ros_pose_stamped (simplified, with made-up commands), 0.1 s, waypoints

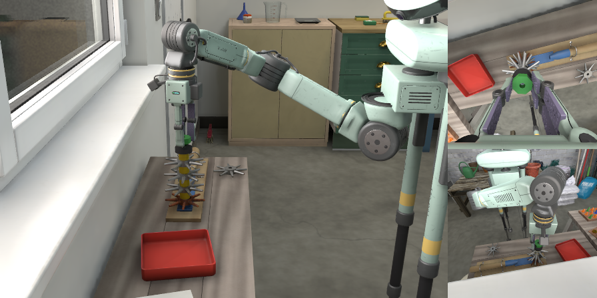R 742 154 209, 0 0 -100, -17 -98 0, 34. Base. Camera 521 1411 644, 9 -93 -35, -100 -9 0
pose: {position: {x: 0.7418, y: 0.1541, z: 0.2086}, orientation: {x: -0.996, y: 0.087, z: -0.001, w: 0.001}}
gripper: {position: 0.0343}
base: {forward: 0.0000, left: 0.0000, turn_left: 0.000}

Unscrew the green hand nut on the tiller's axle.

pose: {position: {x: 0.7417, y: 0.1541, z: 0.2074}, orientation: {x: -0.989, y: -0.149, z: -0.001, w: 0.001}}
gripper: {position: 0.0278}
base: {forward: -0.0004, left: 0.0005, turn_left: 0.000}
